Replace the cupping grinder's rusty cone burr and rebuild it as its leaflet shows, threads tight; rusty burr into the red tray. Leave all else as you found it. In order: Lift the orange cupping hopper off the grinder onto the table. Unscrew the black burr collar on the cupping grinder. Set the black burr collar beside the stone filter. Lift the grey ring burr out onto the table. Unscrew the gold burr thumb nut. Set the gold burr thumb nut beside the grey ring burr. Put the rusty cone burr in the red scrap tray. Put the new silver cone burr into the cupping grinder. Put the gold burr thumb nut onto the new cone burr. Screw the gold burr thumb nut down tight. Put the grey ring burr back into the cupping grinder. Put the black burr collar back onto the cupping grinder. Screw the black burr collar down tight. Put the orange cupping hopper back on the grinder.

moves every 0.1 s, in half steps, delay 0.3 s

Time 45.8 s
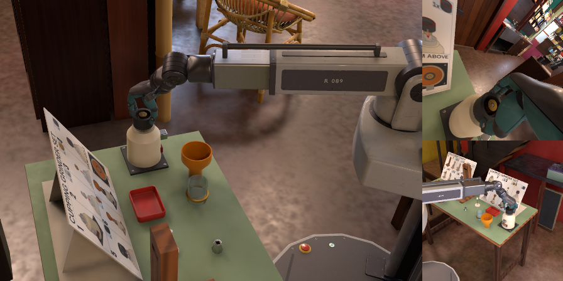C540 R465743562502600500420501560052t514513622i524580623m506580623r492528566l483531557e513689546

R500500500497394501500
R500500500496392500500
R498500499496392500500
R500500500496394500500
R500500500496394500500
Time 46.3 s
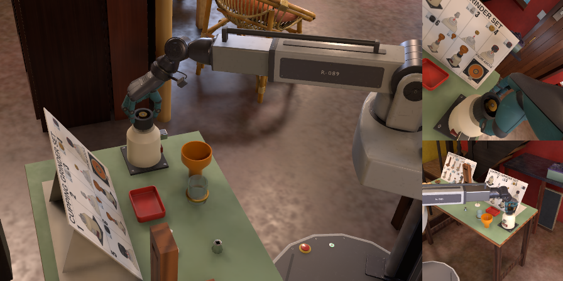C540 R465743562500600501409501458052t515513622i524580623m506580623r492529564l483531557e514689568

R500500500498394499500
R500500500499394497500
R500500500499408497500
R499500502498428496500t501521496i499488499m501489497r500500499
R500500500498460496500t500509499i499495500m500496499
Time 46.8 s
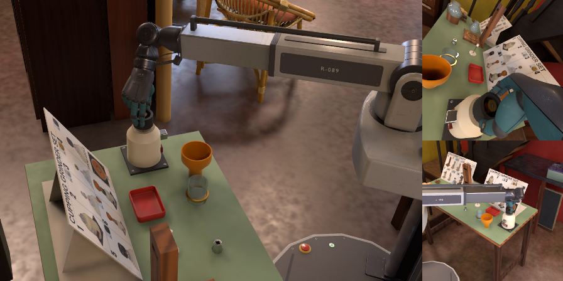C540 R465742562499600501485501401052t515512623i524579623m506579623r492529564l483531557e493689582

Rt499500500i499500500m499500500r499500500l499500500
R500500500498500499500t499499500i500501500m500501500r499500500l499500500
R499500502498504499500m500501500r500500499l501500500
R499500502500522500500t499500500i500501500m500501500r501500500l501500500
R500500500500546500500t500498500i500502500m500502500
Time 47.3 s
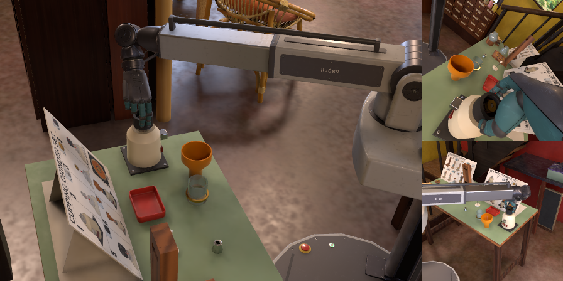C540 R466742561500600500528500404055t515510623i523580623m505580623r492529564l482531556e478690581

R500500500500572500500t500495499i500506500m500507500r500500503l500500502
R499500502498592499500t501493499i500509500m501509500l500500508
R501498503498602499500i500506499r499501508l500500506
R501498503500606500500t500499500l500501508
R499500502501606503500t500502500
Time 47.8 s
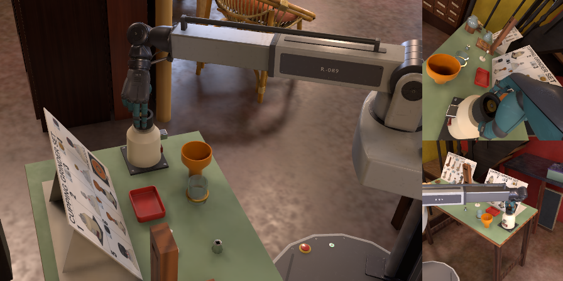C540 R465743561500600500487500401064t515506622i524585623m505586623r492529566l482531558e486690582

R499500502501606503500r500501503l500502504
R501500503500606500500r500501503l500501502
R501500503502606501500r500501503l500501502
R501500503502606501500r500501503l500500502
R499500502501606503500l500500503
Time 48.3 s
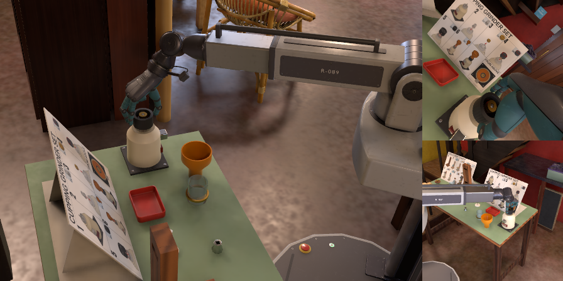C540 R465742562501600499410501456070t515505622i524590622m506591623r492530575l482532567e510689573

R499500502502606501500
R499500502503606499500
R498498503503606499500
R498498503504606500500t500501500i500495501
R500500504503606499500t500504500i500491500m500496499
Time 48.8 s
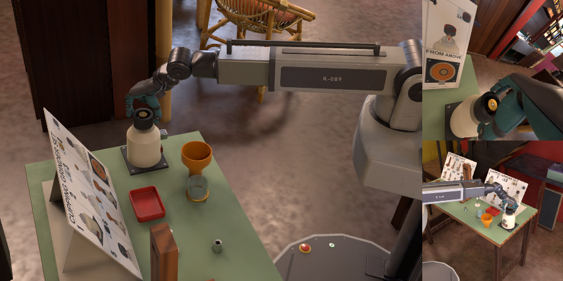C540 R465743562501600498413502550070t515505622i524590622m506591623r492531578l482532570e516689552

R501500503501606498500t500505500i500492500
R501500503502606497500m500495500
R501500503502606497500t500503500m500495500
R500498500502590497500t500502500m500495500
R499498502500570496500t500503500m500495500
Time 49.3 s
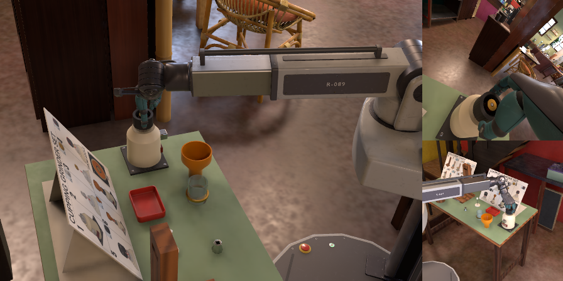C540 R465742562499600498493501600061t515509622i524582623m506587623r492531578l482532570e499689537

R499500502499542497500t500498500m500495500
R501500503499516497500t500502500i499497500m500499500
Rt501511499i499492500m500495499r500499497l501500499
Rt502521497i499488500m500491498r500499496l502499496
Rt502524495i499486499m500489497r500499496
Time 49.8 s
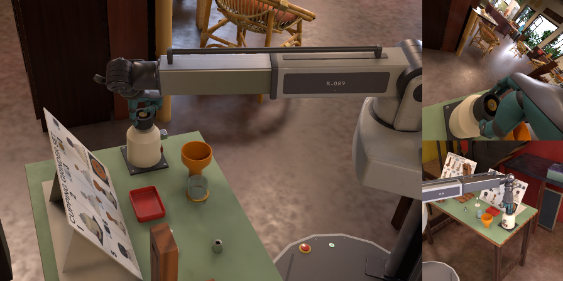C540 R465742562499600500553500585056t515510622i524582623m506581623r492531578l482532570e479690537

R499498502500482500500r500499496l502499496
R499500502500456500500i498485499m499488498r500499496l501499496
R499500502499428502500r500499496l501499496
R498500503499408502500t501523495r500499496l501499496
R499500502501396503500r500499496l501500497
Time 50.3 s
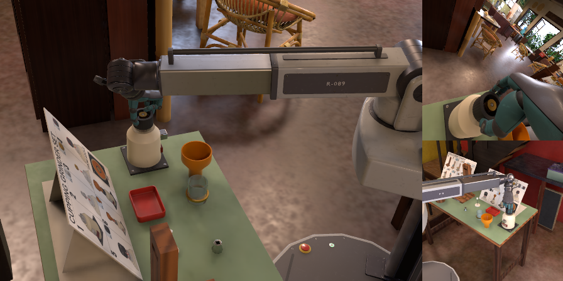C540 R465742562500600500545500589052t515513622i525580623m506580622r492530574l483531565e480690536

R499500502501394503500r500499496
R499500502500394500500r500499496l500501498
R497500501500394500500
R497500501499394502500r500500496l500501498
R500500500498394503500
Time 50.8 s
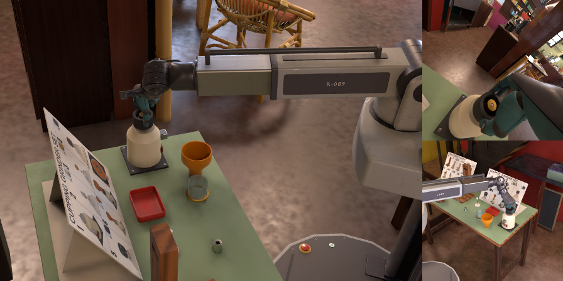C540 R465742562501600500459501591052t515513622i524580623m505580623r492528568l484530559e502689537

R500502500498394503500
R499502502497394501500
R499500502497394501500m501488497r500501498
R498500499497394501500
R498500499497392501500
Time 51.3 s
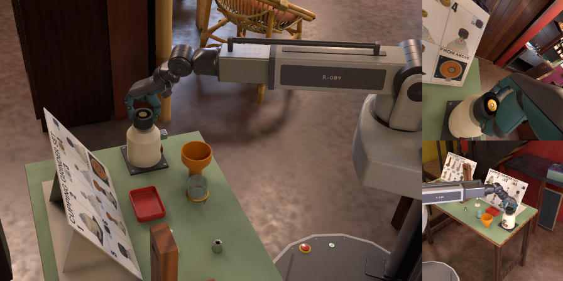C540 R465742562501600501401501515052t514513622i524580623m505580623r492528565l483531557e517689555

R498500499496394500500
R500500500496394500500
R500500500497394498500
R500500500498392499500
R500500500498394499500
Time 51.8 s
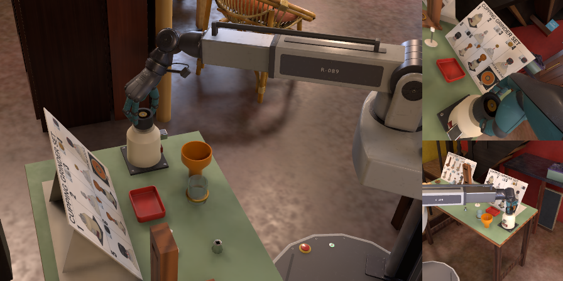C540 R465742562500600501432500426052t514513622i524580623m506580623r492529564l483531556e507689575

R500500500499408497500
R500500500498430496500t502520496i498488499m500490498
R500500500498460496500t500509499i499495500m500496500
Rt499500500i500501500m500501500r500499500
R501500498501500498500t499499500r500499500
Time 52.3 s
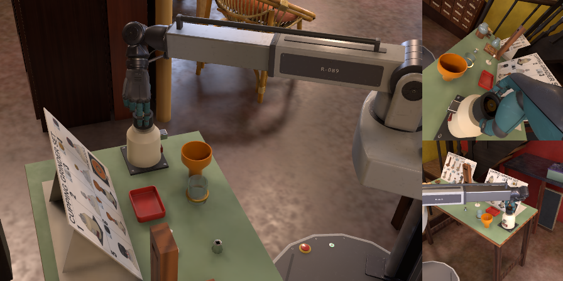C540 R465742562499600500517500401052t515513622i525580623m506580623r492529564l483531556e483689582

R500500500501506498500m500501500r500500499
R500500500498522499500t499500500i500501500m500501500r500501500
R500500500498544499500t500499500i500502500m500503500
R500500500500570500500t501495499i500507500m500507500r500500502l500500502
R499500502500592500500t502493499i500508500m500508500r499501507l499500506
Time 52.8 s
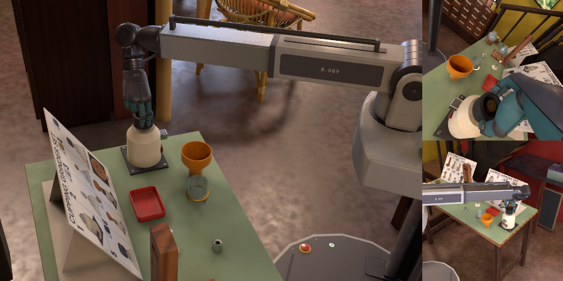C540 R465742562500600500524500403056t514510623i525581623m506581623r493528565l483531557e478689581

R501500503499604502500r499501506l500499507
R501498503499608502500t501499500i499502500l499501506
R501498503500606500500r500501503l500500503
R499500502500606500500t500502500r500501503l500500502
R499500502501608503500r500501503l500501502
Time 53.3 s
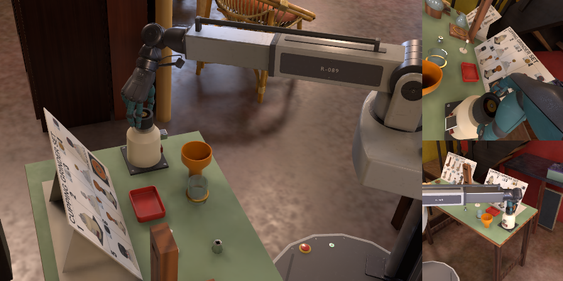C540 R465742561501600500451500413072t515503622i524589623m506590623r492530571l483531563e496689581

R500500504501606503500r499501503l500501502
R501500503502606501500r499501503l500501505
R499500502502604501500l500501505
R499498502502606501500l500501502
R499498502502606501500l500500502
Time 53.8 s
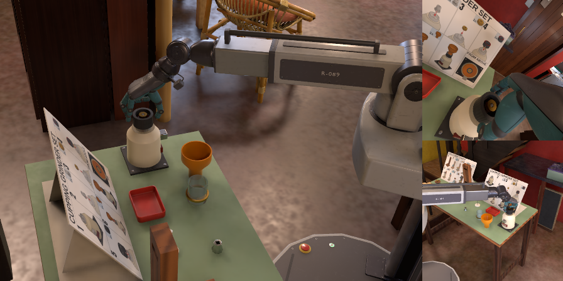C540 R465742562501600499400501493070t515505622i524590623m506590623r491531576l482532566e515689565

R498500503503606499500l500500501
R500500504503608499500m500499500
R500500504503606499500t500504500i500497500m500496500
R501500503504606498500i500496500m500495500
R499500502502606497500t500504500i500495500m500495500
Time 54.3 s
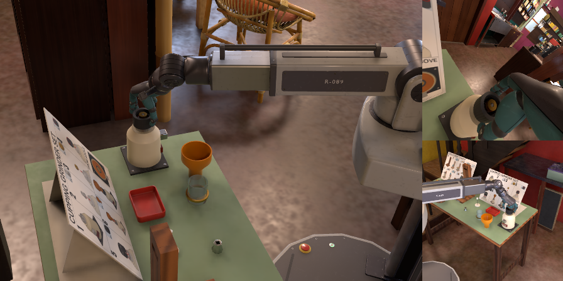C540 R465742562500600498439502579070t515505622i524590623m506590623r491532578l482532570e511689544

R499498502502606497500t500503500i500494500m500495500
R499498502501590498500i500494500m500495500
R501498503499570497500t500503500i500494500m500495500
R501498503499542497500t500503500i500499500m500495500
Rt500502500i500498500m500499500
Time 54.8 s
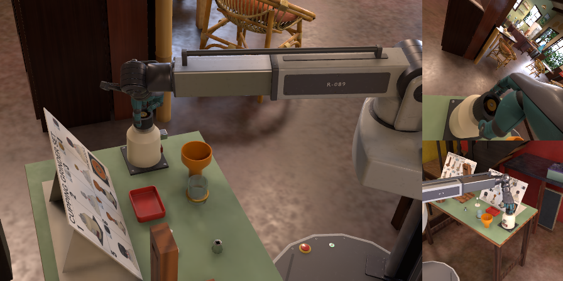C540 R465742562499600500531501595058t515510622i524583623m506583623r491532578l482532570e488689535

Rt501511499i499494500m500495499r501499497l501500499
Rt502519497i499489500m500490498r501499496l502499496
Rt502522496i499487499m500488497r500499496
R501500503500480500500t502523496i499486499m500486497r500499496l502499496
R499500502500456500500t502523495r500499496l501499496
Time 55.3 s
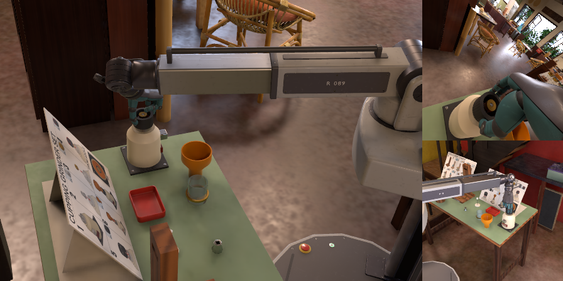C540 R465742562500600500554500584054t515512622i524581623m506581623r491532577l482532569e479689537

R499500502500430500500m500487497r500499496l501499496
R499500502500408500500r500499496l501499496
R499500502500396500500t501523495r500499496l501500497
R499500502499392502500
R497500501501394503500r500499496l500501499
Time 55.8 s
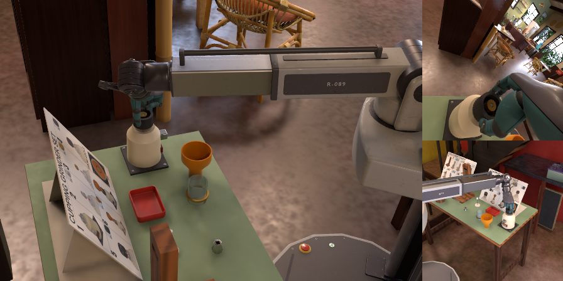C540 R465742562500600499517501599052t516512622i524580623m506580623r492530571l484530562e487689535

R497500501501394503500
R498500499499394502500r500500496l500501499
R500502500499394502500
R500502500498394503500t503523495r500500496l500500499
R499500502496394502500
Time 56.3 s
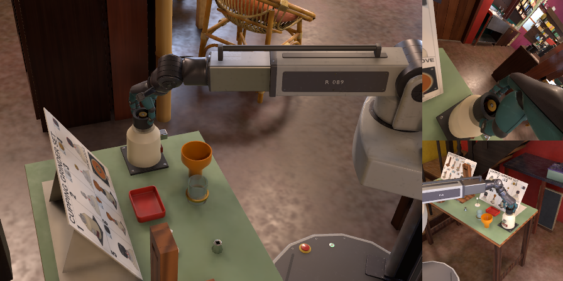C540 R465742562501600500427501568052t515513622i524580623m506580623r492529567l484530558e510689543

R499500502497394501500
R498500499497394501500
R498500499497394501500
R498500499497392501500
R501500498496394500500
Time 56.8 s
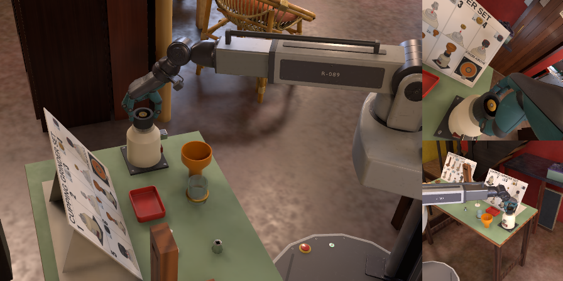C540 R465742562501600501403501477052t515513622i524580623m506580623r492529564l483531557e516689564

R501500498497392498500
R501500498497394498500
R500500500497396498500
R500500500499410497500
R501500498499430497500t501520496i498488499m500489498
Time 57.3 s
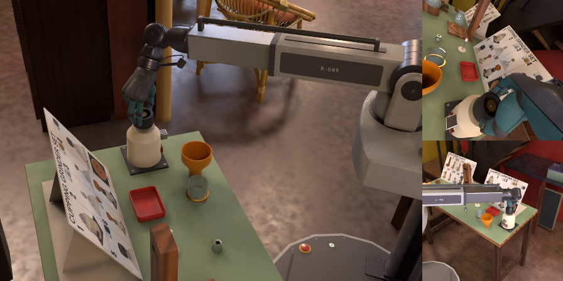C540 R465742562499600501467501406052t516513622i524580623m506580623r492529564l483531556e498689580

R501500498499460497500t500509499i499495500m500496499r500500499
Rt499500500i500501500m500501500r500500501
R502500501499500497500t499500500r499500500
R502500501498506499500t499500500i500501500m500501500r500500499
R500500500498522499500t500500499i500501500m500501500r500500499
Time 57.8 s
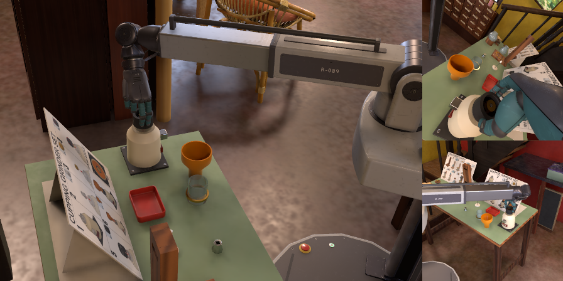C540 R465742562499600500528501404054t516511623i524580623m506580623r492529564l483531557e479689581

R500500500498544499500t500498500i500502500m500503500
R500500500498572499500t501495499i500506500m500506500r500500502l500500502
R499500502500594500500t500493499i500508500m500508500r499501506l500500505
R499500502500604500500l500501510
R501498503500606500500t500499500l499501507
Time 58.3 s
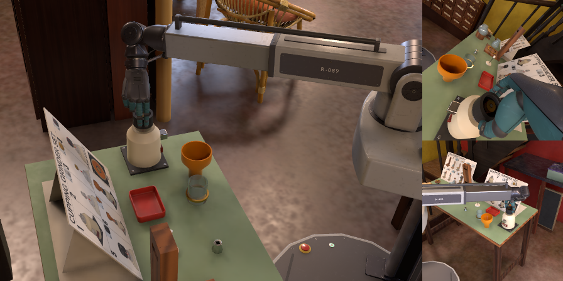C540 R465742561500600500504500400059t515509622i524583623m506583623r492529565l483531557e482689582

R501498503499606502500t500502501r500501503l500500503
R499500502499606502500r500501503l500501502
R499500502501608503500t500501500r500501503l500501502
R501500503502608501500r500501503l500501502
R501498503502606501500r500501503l500501502
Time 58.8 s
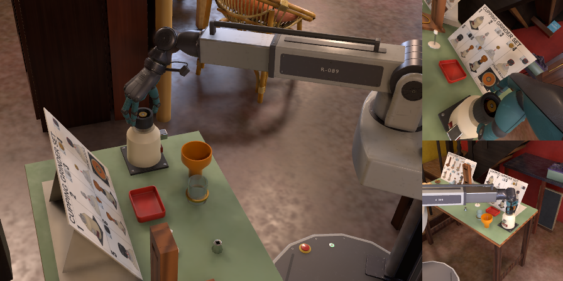C540 R465742562501600499421500438071t515504622i524590623m506590623r492530573l482531565e506689576

R499498502502604501500l500501504
R499500502502606501500
R499500502502606501500
R498500503502606501500
R498498503503606499500m500499500
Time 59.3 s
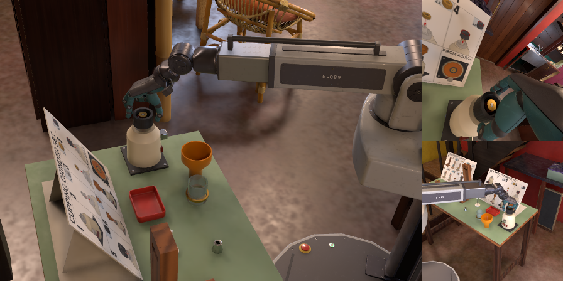C540 R465742562501600498405502532070t515505622i524590623m506590623r492531577l482532569e517689556

R498498503504606498500t500504500i500496500m500496500
R499500502504606498500m500495500
R501500503501606498500t500504500i500495500m500495500
R501498503501606498500t500503500i500494500m500495500
R499498502501590498500t500503500i500494500m500495500
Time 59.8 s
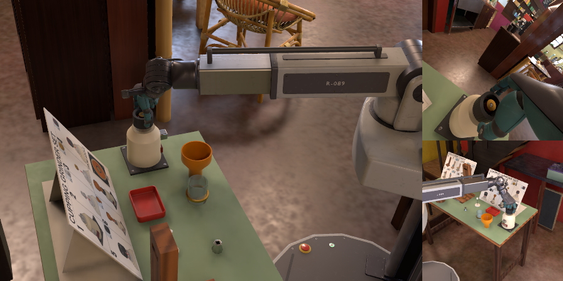C540 R465742562500600499474501596066t515507622i524588623m506588623r492532578l482533570e503689538

R499498502501570498500t500503500i500494500m500495500
R499500502499542497500t500503500i500499500m500495500
R499500502499516497500t500505499i499497500m500497499
Rt501513499i499492500m500493499r500499496l501499497
Rt502521496i498487499m500489497
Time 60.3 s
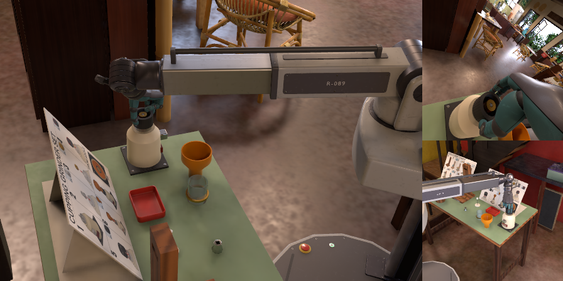C540 R466742562499600500550501586055t515510622i524581623m506581623r492532578l482533570e481689536

Rt502521496m500488497r500499496l502499496
R501500503500482500500t502523495i498485498m500486497r500499496l502500496
R501498503500456500500r500499496l502500496
R499500502500428500500r500499496l501499496
R499500502500408500500i499486499m500488497r500499496l500499496
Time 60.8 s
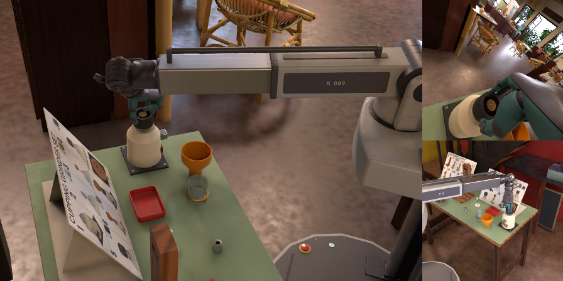C540 R465742562500600500552500586052t515513622i524580623m506580623r492531574l483531566e479689537

R499500502502396501500
R497500501501394503500t501523495r500499496l500500497
R497500501499394502500
R497500501499394502500i498485499m501487497r500500496l501501498
R497500501501394503500
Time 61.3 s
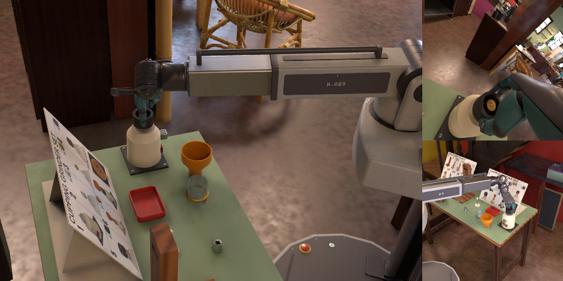C540 R465742562501600499487501599052t516513622i524580623m505580623r492529569l483530560e497689536

R500500500498394503500
R500500500498394503500r500500497
R500500500499394502500
R498500499499394502500
R498500499497394501500
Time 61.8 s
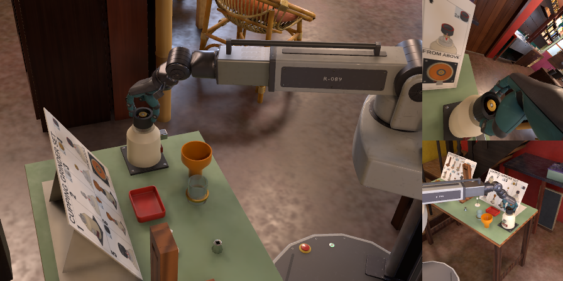C540 R465742562501600500406501534052t514513622i524580623m506580623r492529565l483531557e516688551

R500500500497394501500
R500500500497394501500
R501500498497394498500
R501500498497394498500
R501500498497392498500
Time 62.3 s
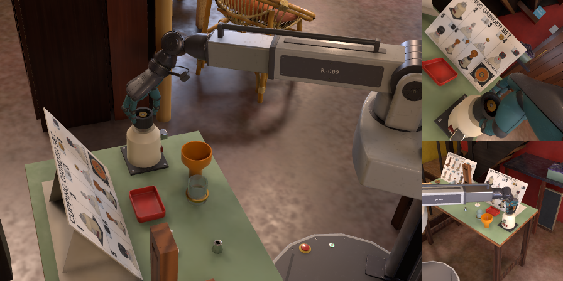C540 R465742562500600501419500441052t515513622i524580623m506580623r492529564l483531556e511689572

R501500498499394497500
R500500500499410497500
R500500500499430497500
R502498501499458497500
R502496501
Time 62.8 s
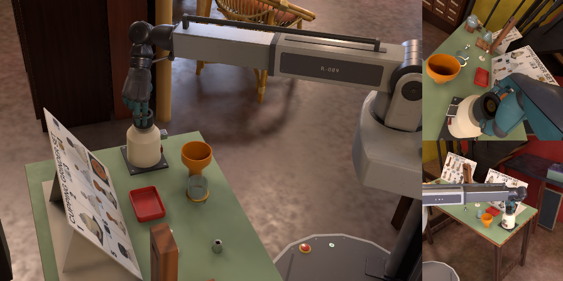C540 R465742562499600501504501400052t515513622i524580623m506580623r492529564l483531556e487689582

R500496500
R500496500499500497500
hold
hold
R500478500
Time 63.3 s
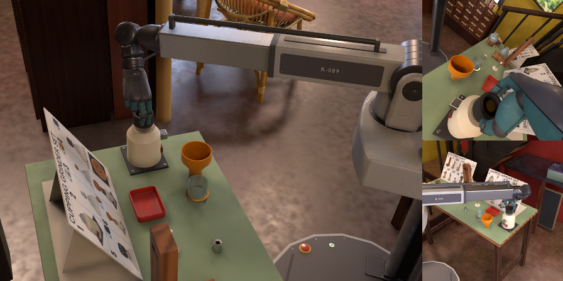C540 R465741562499600500529500404052t515513622i524580623m506580623r492529564l483531556e478689581

R502456501
R502446501
R501450498
R507464483500506500500
R517478463500514500500
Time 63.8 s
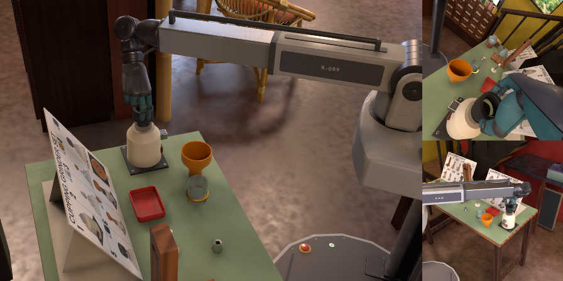C540 R466735561500600500529500404052t515513622i524580623m506580623r492529564l483531556e478685581

R527492437500524500500
R536504419500534500500
R539514409498542499500
R540522407497548501500
R538526406499552502500
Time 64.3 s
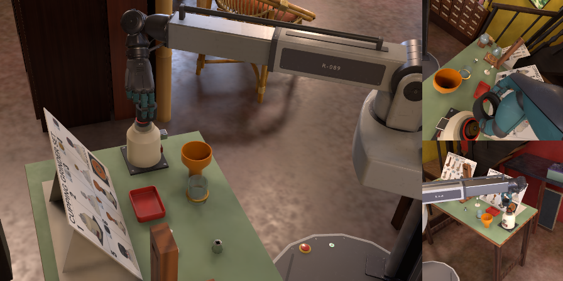C540 R469728553500600500519500402052t515513622i524580623m506580623r492529564l483531556e484677574

R539530409500556500500
R538536411497558501500
R537542413499560502500
R537546413499562502500
R535552416499560502500
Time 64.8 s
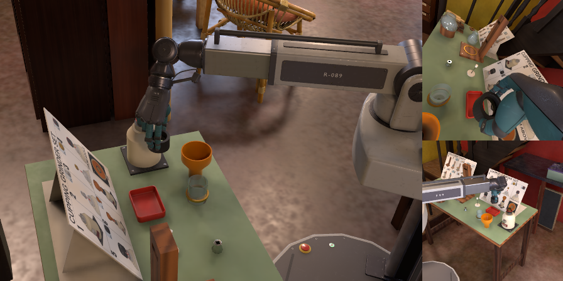C540 R480735526501600500469501405052t515513622i524580623m506580623r492529564l483531556e507682553

R534560422499558502500
R530566428499556502500
R526576434499552502500
R522580446500546500500
R516580461500538500500
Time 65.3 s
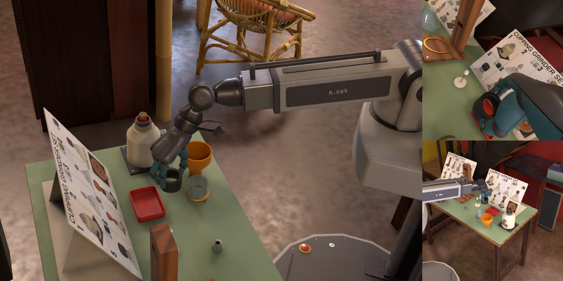C540 R490749503500600500423500436052t515513622i524580623m506580623r492529564l483531556e531693529

R510574476499528502500
R504560489499518502500
R502546497500510500500
R500536500
R499526502500502500500
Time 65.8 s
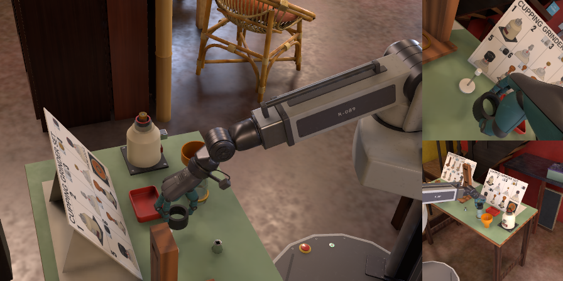C540 R494770491500600499406500467052t515513622i524580623m506580623r492529564l483531556e542710511

R499514502
hold
hold
R499500502
hold
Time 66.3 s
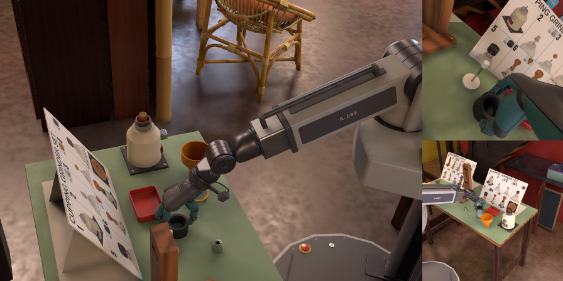C540 R495777491500600499404500470052t515513622i524580623m506580623r492529564l483531556e542717509

hold
hold
R499500502t503523495m500488498
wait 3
Rt502522495i498487499
Rt501511498i499494499m500494499r500500499
R498502503t500499500i501500500m500501500r500500501l501500500
R498504503i500501500r499500500l499500500
Rt500499500r500500499l499500500
Rt500499500i499500500m500501500r500500499l500500501
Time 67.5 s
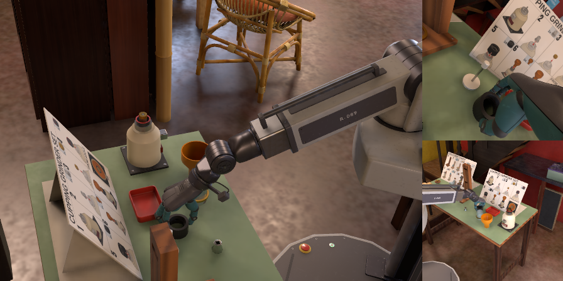C540 R495777491500600499405500470053t515513622i524581623m506581623r492529564l483531556e542717509

Rt500498500i500501500l501500500
Rt500495500i500505500m500506500r500500501l501500502
Rt500493500i500509500m500508500r500500503l500499505
Rt500496500i499506500r499501509l500499508
Rl500500506
Rl500501504
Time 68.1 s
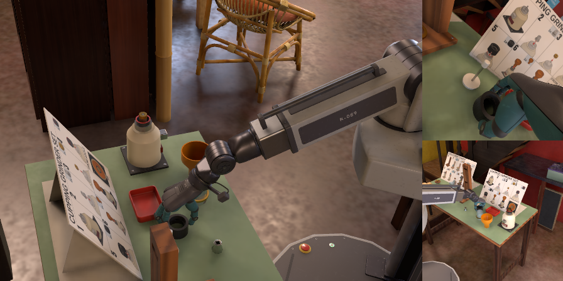C540 R494777491500600499405500470058t515510622i524583623m506583623r492529564l483531556e542717509

Rr500501503l500500502
R501486503m501500500r500501503l500500502
R501464503t500501500i500501500r500502504l500502506
R500448504t500505500i500497501m500496500
R495440509500502500500i500496501m500495500
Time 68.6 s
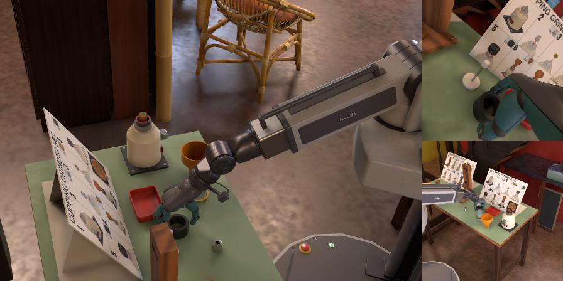C540 R494777491500600499405500470070t515505622i524590623m506590623r492530574l483531564e542717509

R488434528500508500500
R477430551500516500500t500502500m500495500
R471432571500522500500l500500501
R466436582501524498500t500502500
R463440587501528498500t499503500i500504500
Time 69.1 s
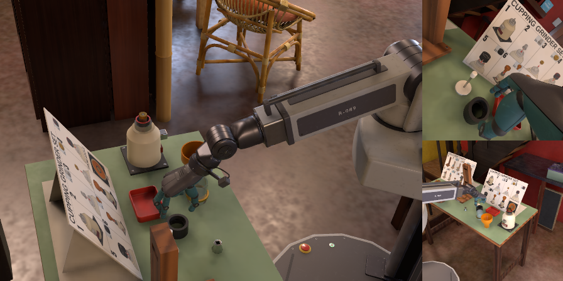C540 R494763493500600500404500473062t515509622i523587623m506586623r492532579l482533570e542706511

R461446591500530500500t500501500i500503500m500498500r500499499
R460450593502532501500t500510499i500497501m500494499r500499497l500499498
R459454594502532501500t500501500i500499500m500500499r500500499l500500501
R459458594502532501500i500498500m500502500
R460460597502532501500t500497500
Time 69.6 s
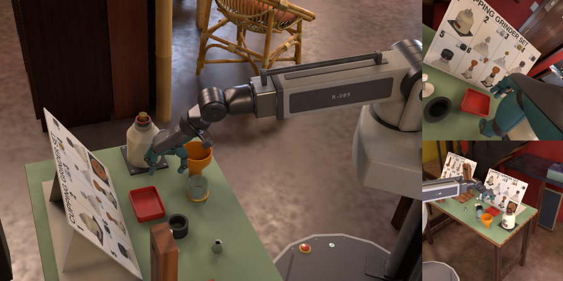C540 R485746514500600499400500496058t515512623i524589623m506582623r492532579l482532570e537692523

R459464599500532500500i500497500
R458470600500530500500i500497500
R458478600503526499500i500497500
R458490596503522499500t500507499m500496499r500499499l500500499
R467510576502516501500t501517497i500494500m500491498r500499496l501499497
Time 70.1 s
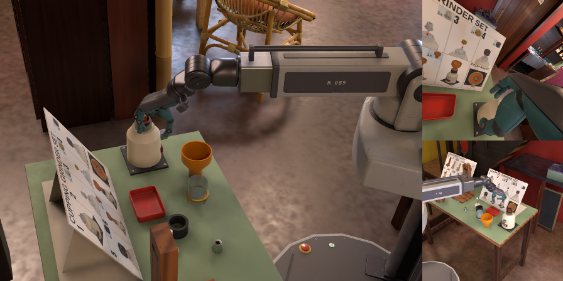C540 R474735540500600499403500525054t515514622i523585623m506582623r492532578l482532571e527683537

R479530548502510501500t500499500i500499500m500501500r500499500l500500501
R490544524t500496501i500497500m500500501r500500501
R495550509t499495501i500497500m500498501l500501502
R499546502i500497500
R500534500t500503500i500497500m500495500
